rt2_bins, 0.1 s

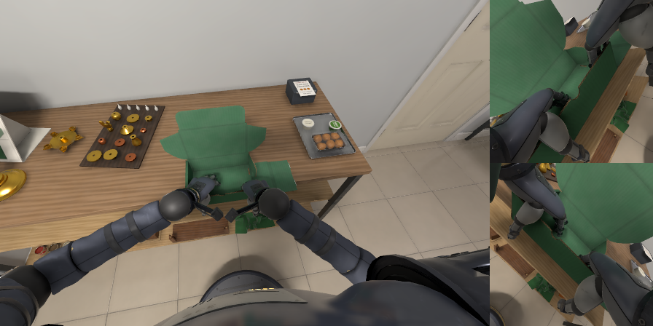R 389 -81 826, -2 -1 -100, 98 18 -2, 61, tips 15 9 125, 21 87 125, 4 84 125, -12 85 122, -27 87 109. L 440 53 812, 7 -3 -100, -88 47 -8, 96, tips 15 11 123, 21 -106 124, 5 -106 125, -12 -107 122, -28 -103 103. Base. Head -10 55. Camera 117 -13 1461, 57 -10 -82, -17 -98 0

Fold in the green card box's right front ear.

0 136 124 139 127 124 132 55 128 122 128 129 136 130 128 135 128 128 134 128 128 133 126 128 128 128 128 128 128 0 128 128 128 128 128 128 128 128 128 128 128 128 128 128 128 128 128 128 128 128
